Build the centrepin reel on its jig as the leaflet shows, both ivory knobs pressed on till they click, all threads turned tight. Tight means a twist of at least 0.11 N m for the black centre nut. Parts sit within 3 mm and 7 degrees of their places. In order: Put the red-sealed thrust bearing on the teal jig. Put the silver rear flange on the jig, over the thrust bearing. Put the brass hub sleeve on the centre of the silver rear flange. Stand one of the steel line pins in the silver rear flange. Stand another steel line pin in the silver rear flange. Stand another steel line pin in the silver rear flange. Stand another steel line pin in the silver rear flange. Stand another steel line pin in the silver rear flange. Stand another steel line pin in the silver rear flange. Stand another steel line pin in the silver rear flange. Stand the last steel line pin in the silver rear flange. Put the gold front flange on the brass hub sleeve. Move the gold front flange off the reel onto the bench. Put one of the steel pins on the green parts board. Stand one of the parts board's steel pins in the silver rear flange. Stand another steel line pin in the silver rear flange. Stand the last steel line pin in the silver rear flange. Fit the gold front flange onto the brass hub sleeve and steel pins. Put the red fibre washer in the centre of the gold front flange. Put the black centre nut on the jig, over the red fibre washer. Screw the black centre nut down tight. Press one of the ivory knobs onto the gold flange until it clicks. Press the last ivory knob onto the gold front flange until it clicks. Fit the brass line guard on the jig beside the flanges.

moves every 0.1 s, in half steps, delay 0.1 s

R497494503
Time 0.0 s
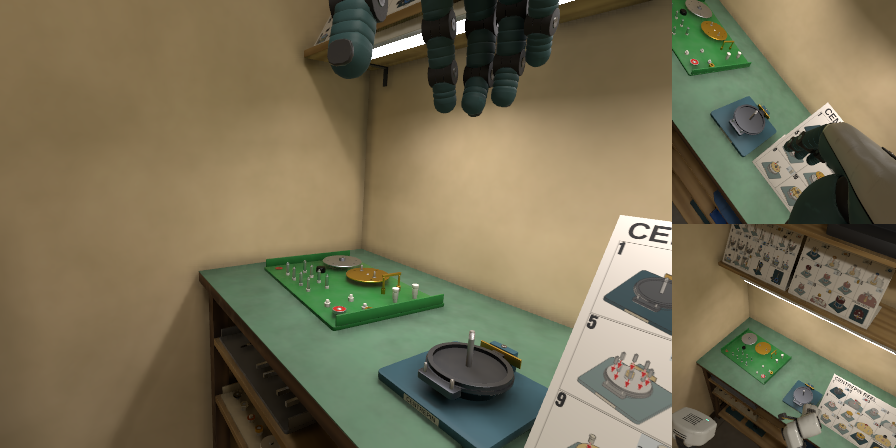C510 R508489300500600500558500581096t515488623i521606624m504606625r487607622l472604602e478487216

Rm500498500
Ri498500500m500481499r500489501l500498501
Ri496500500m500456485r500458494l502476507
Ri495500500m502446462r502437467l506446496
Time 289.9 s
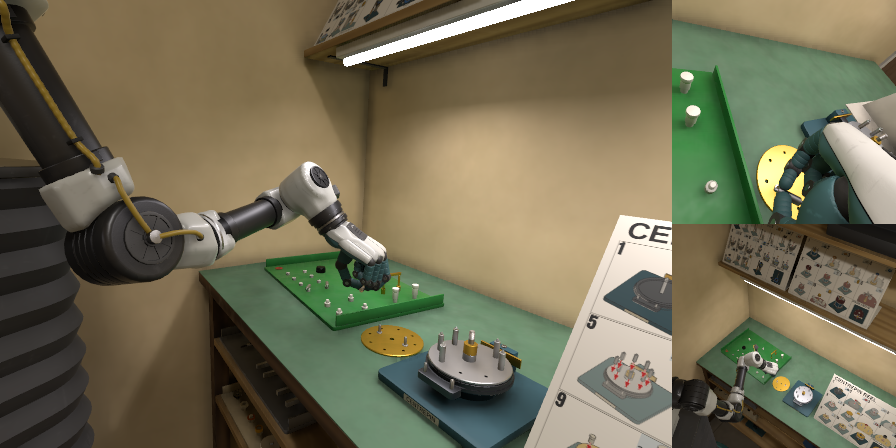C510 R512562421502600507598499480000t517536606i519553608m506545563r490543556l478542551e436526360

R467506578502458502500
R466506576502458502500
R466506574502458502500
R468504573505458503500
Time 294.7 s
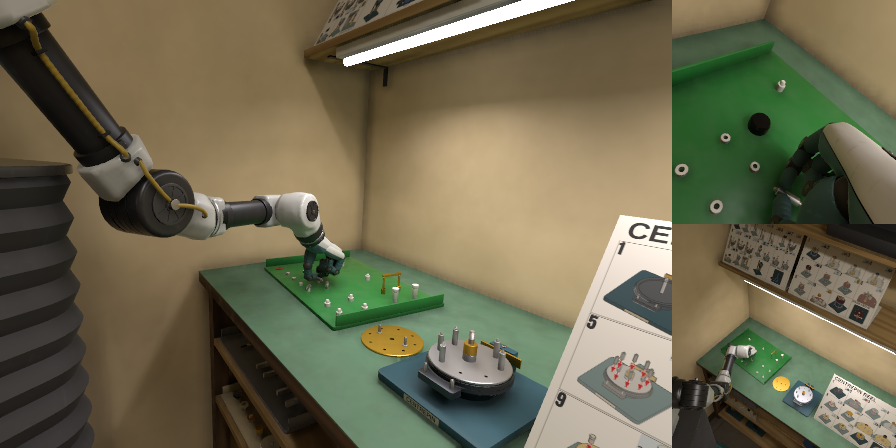C510 R490577473489599511570500571004t517532607i519557608m506545563r490543556l478542551e431518386

Rm500498507r500498507l500499504
Rm500500506l500499503
Rm500501504r500500504l501498504
Rm500501503r500500502
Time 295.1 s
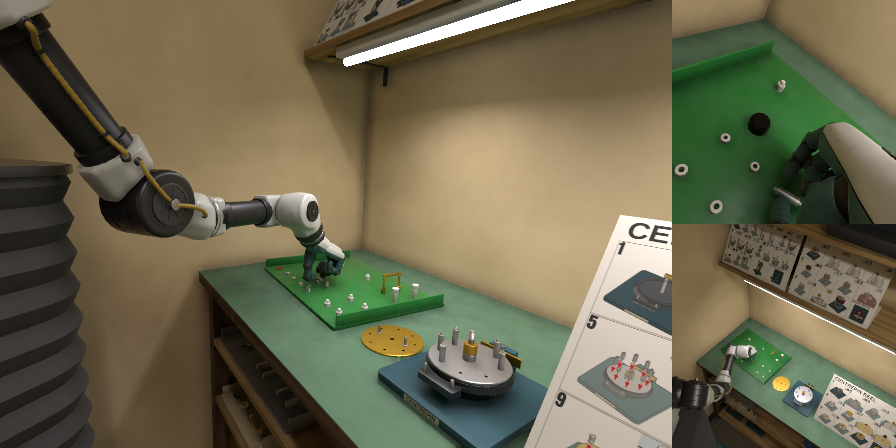C510 R490576473489599511570500571007t517531607i518563608m506543572r490540563l478540555e431518386

Rr500500502l501499503
hold
Rr500500501
R498494500
R498488500
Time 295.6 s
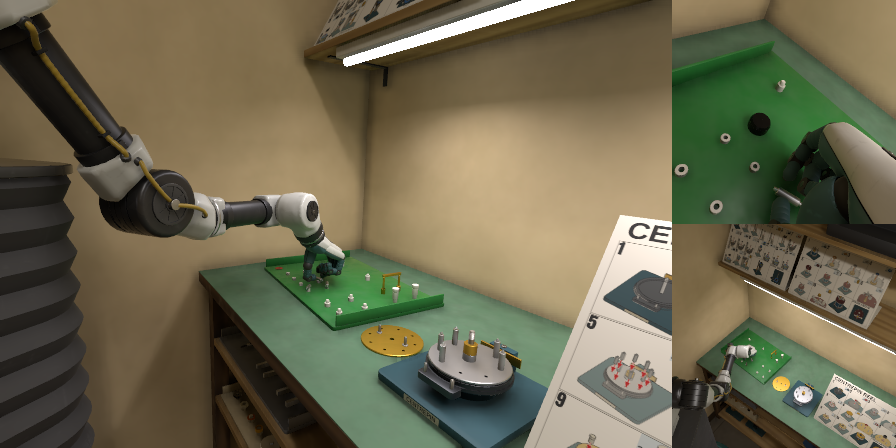C510 R490576473489599511570500571008t517531606i518563608m506543574r490540566l479539559e431518386

R498480498
R498472498
R498470498
R498470500
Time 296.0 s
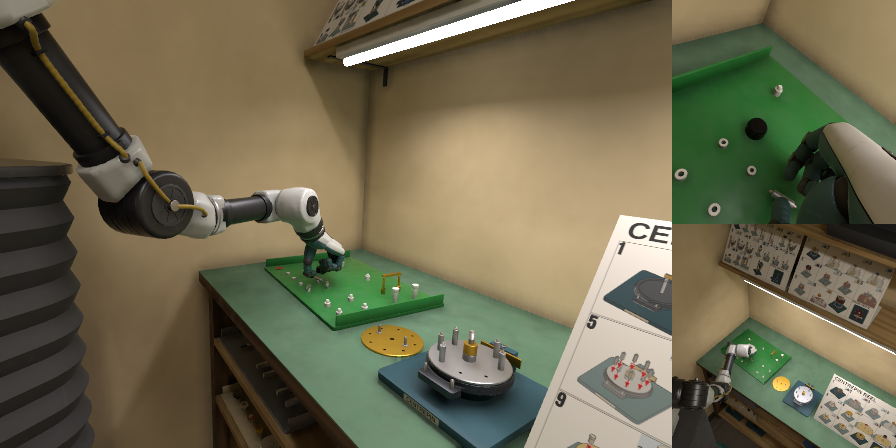C510 R490572473489599512570500571008t517531606i518563608m506543574r490540566l479539559e431518386

R498478498
hold
hold
hold
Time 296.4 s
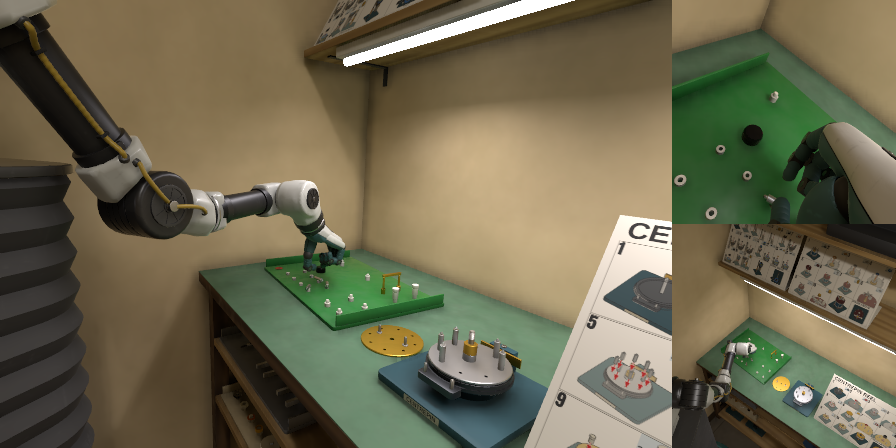C510 R490570473489599511570500571008t517531606i518563608m506543574r490540566l479539559e431519385

R498490500
R498486500
hold
hold
hold
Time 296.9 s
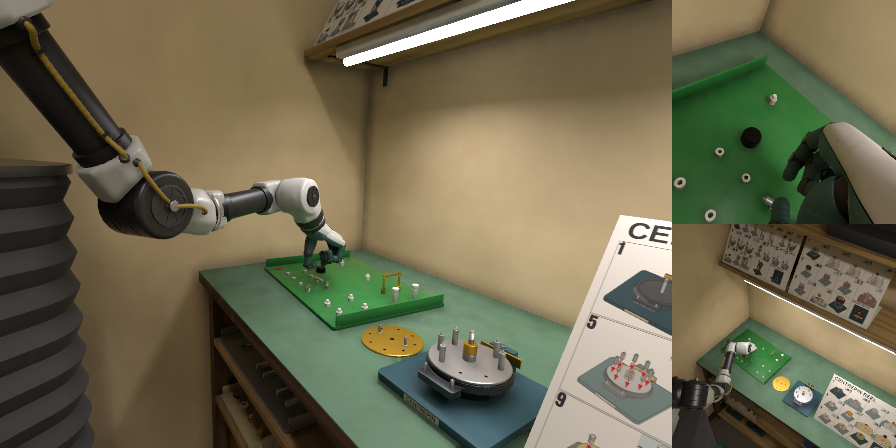C510 R491569473489599511570500571008t517531606i518563608m506543574r490540566l479539559e431519385

hold
Rt501497504i499504505
Rt501486514i497517515
Rt501472518i497532516
Rt500467511i499534507
Rt497473502
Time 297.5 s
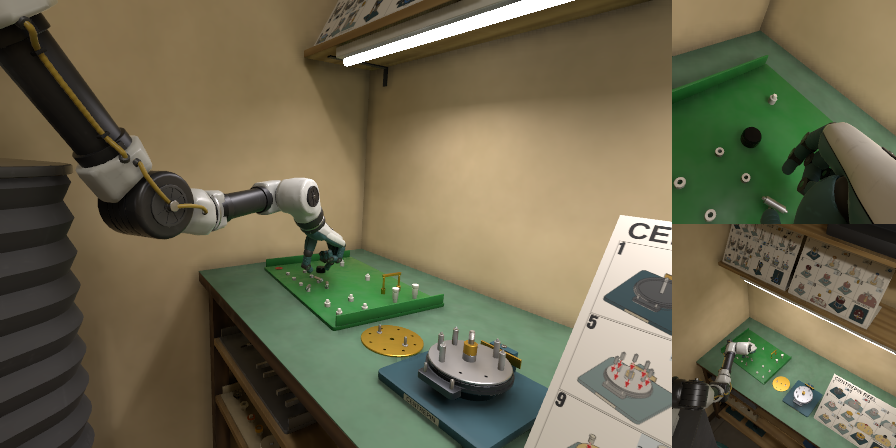C510 R491569473489599511570500571043t519509624i514591626m506544574r490540566l479539559e431519385

Ri501509498
Rt497493499
Rt499497499
hold
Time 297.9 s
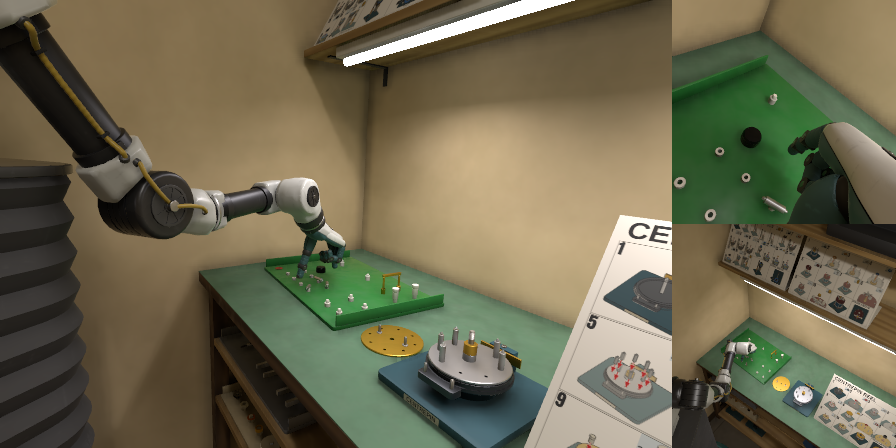C510 R491569473489599511570500571071t515488623i516605624m506544574r490540566l479539559e431519385

hold
R498486498
R498476498502500502500t500507502i499495502
R499470496509500507500t500516502i499482502
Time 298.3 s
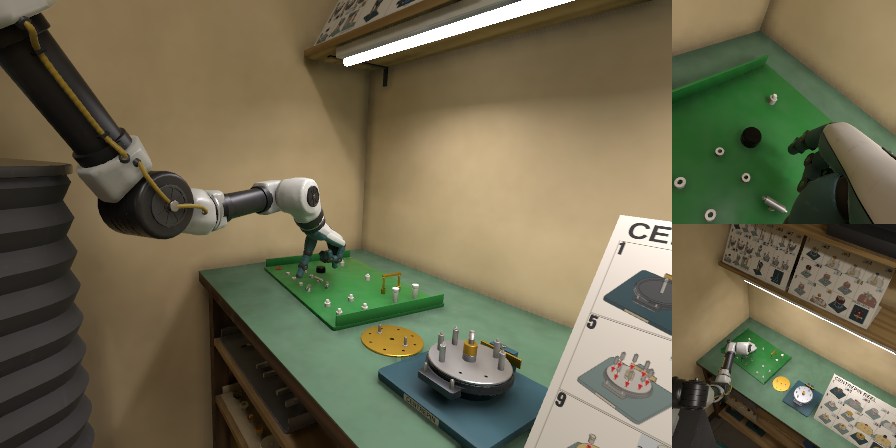C510 R490568473488599511570500571072t515488623i516605624m506544574r490540566l479539559e431519385

R503474493516500516500i500483501
R506480489522500523500
R506486489526500527500i500491500
R506492487528500526500i500487500
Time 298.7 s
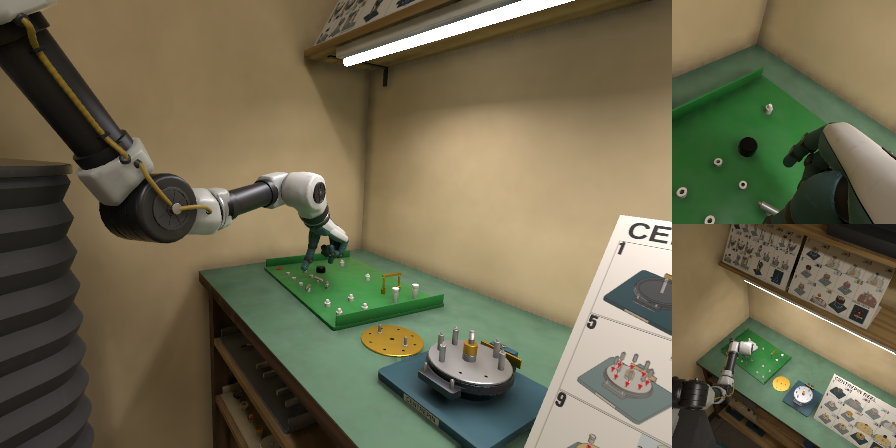C510 R491564472478595522571500571046t515505627i515587625m506544574r490540566l479539559e436520379

R506496489528500528500t500501498i500488500
R506498489528500528500t500507499i500488500
R506500489528502528500t500510500i500488500
R505506489526502527500t500511500i500495500
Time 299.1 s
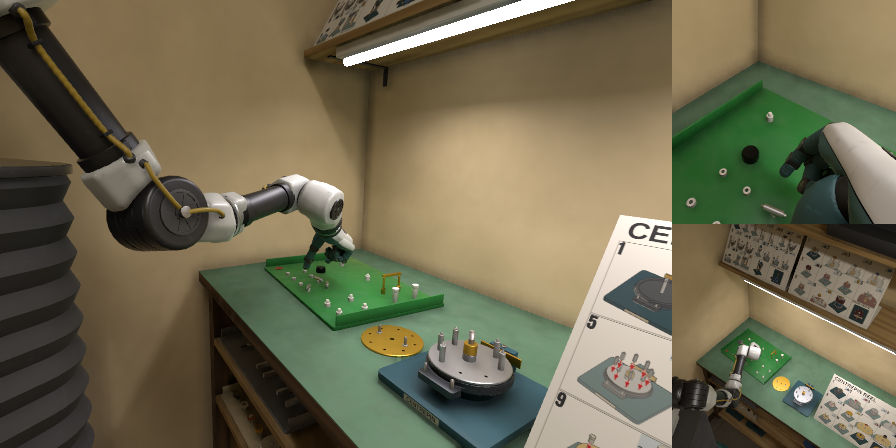C510 R492563470461583539571500571034t515509624i515571626m506544574r490540566l479539559e442520372

R505512489524500525500t500511500i500495500
R501516494516500516500t500511500i500497500
R499520496t500511500
R498516498t500501499i500496499
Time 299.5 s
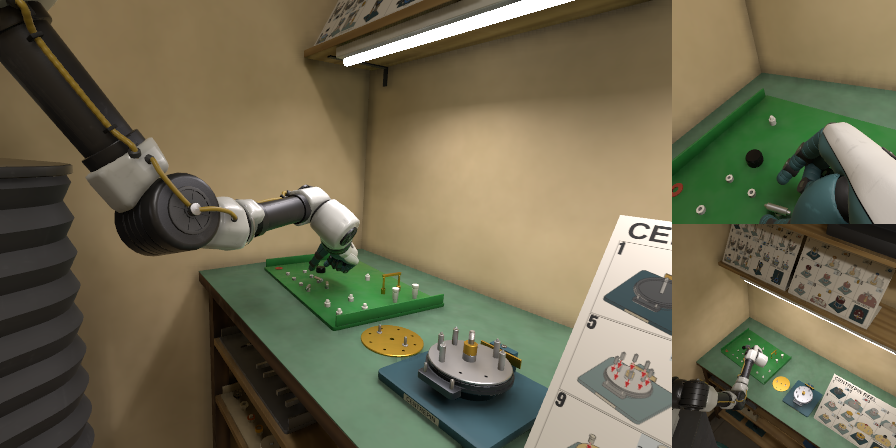C510 R493566469451571550571500570017t515522625i515564626m506544574r490540566l479539559e446519368

Rt500505499i501493498m500500498r500500498l500501499
Rt500501500i500499500m500500501r500500501l500500501
Rt500506499i500498499m500500499r500500499l500501500
Rt500508498i500495498m500500497r500500497l500501498
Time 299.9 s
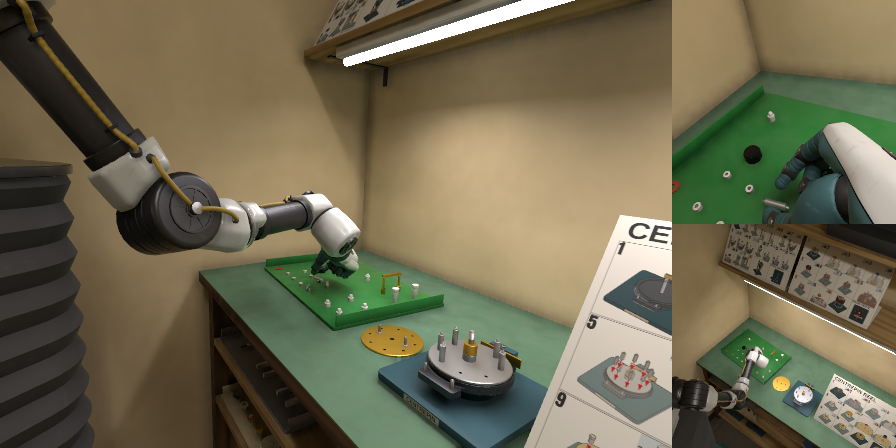C510 R493568469451571550571500570010t515527624i516560625m506543574r490540566l479539559e446519369

Rt500501501i500503501m500500501r500500501l500500501
Rt500499501i500503501m500500502r500500501l500499501
R498498500t500503500i500498500m499500500r500501500l501500500
R498502500t500501500i499502500m500500501r500500501l500500501
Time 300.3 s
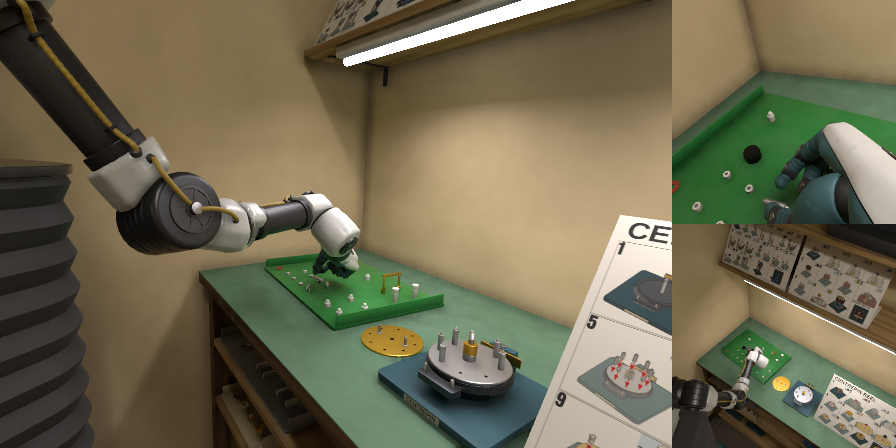C510 R493568469451571550571500570007t515530624i516561625m506543574r490540566l479539559e446519369

R498506500500500502500m500500501r500500501l500500501
R496510499
R498510498t500499500
R498510498
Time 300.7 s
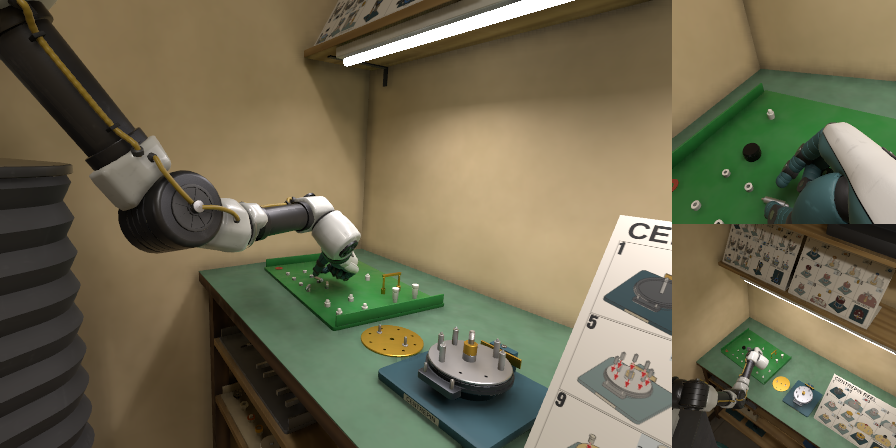C510 R493570469450571550571501570007t515531624i515562625m506544574r490540566l478539560e446519370

R498508500
R496506501
R498506500
R498504498
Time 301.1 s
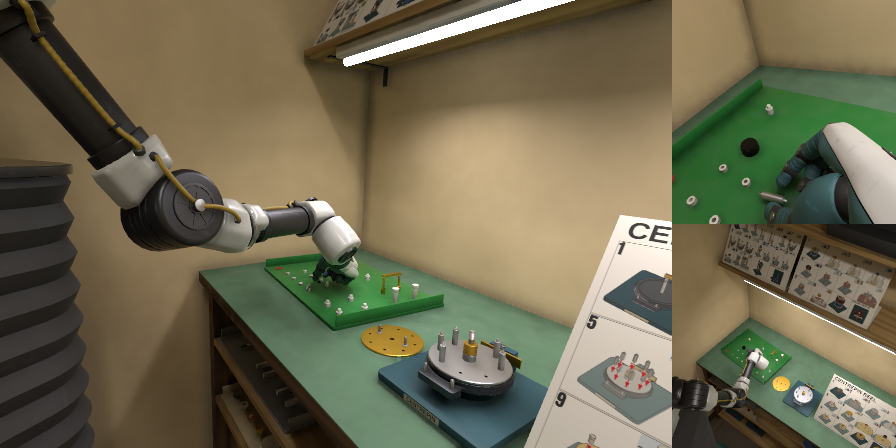C510 R493572469450571550571501570007t515531624i515562625m506544575r490540566l478539560e446518371

R498504498
hold
R496500499
R498498500
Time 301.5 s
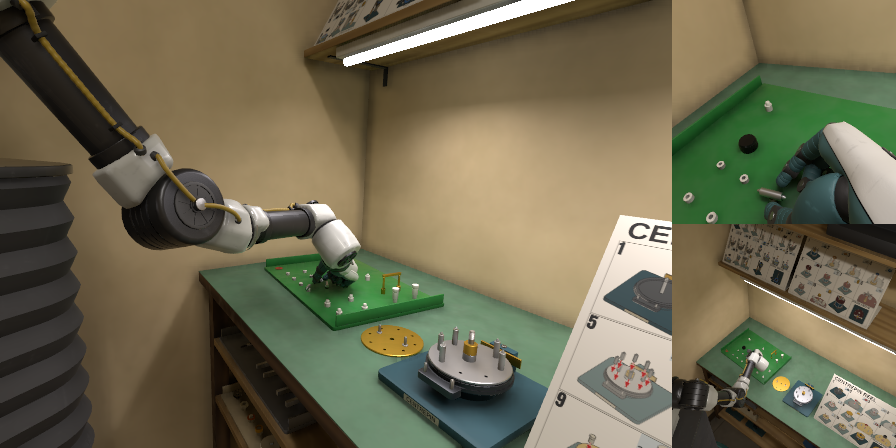C510 R493574469450571550571501570007t515531624i515562625m506544575r490540566l478539560e447518371

hold
hold
hold
Rt500504500i501497500
hold
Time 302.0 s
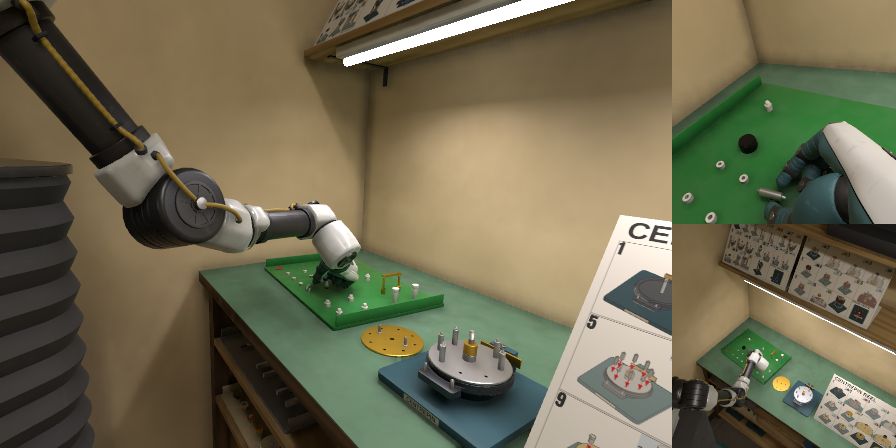C510 R493574470450571550571501570007t515531624i515562625m506544574r490540566l478539560e447518371

Rt500504500i500497500
Rt500504500i500497500
Ri500497500
Rt499504500i500497500
